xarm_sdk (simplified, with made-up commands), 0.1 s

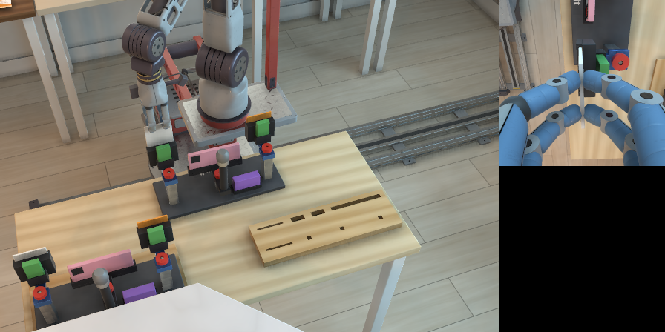R 558 -256 252, 2 0 -100, 100 -1 2, 0, tips 18 -7 146, 18 7 146, -18 8 146, -18 -7 146. Base. Camera 1684 -419 1311, -63 23 -74, 35 94 0
arm.set_servo_cartesian([557.9, -256.1, 251.9, 178.8, -0.1, 89.3])
arm.set_gripper_position(0)
arm.move_thumb(18.4, -7.3, 146.3)
arm.move_index(18.4, 7.4, 146.3)
arm.move_middle(-18.4, 7.7, 146.0)
arm.move_ring(-18.4, -7.5, 145.8)
base.move(0.0, 0.0, 0.0)

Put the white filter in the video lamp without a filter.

arm.set_servo_cartesian([557.9, -256.1, 247.9, 178.8, 0.0, 89.3])
arm.move_thumb(18.4, 3.8, 140.7)
arm.move_index(18.4, -9.6, 138.3)
arm.move_middle(-18.4, -4.4, 140.9)
arm.move_ring(-18.4, 3.6, 140.8)
base.move(0.0, 0.1, 0.0)
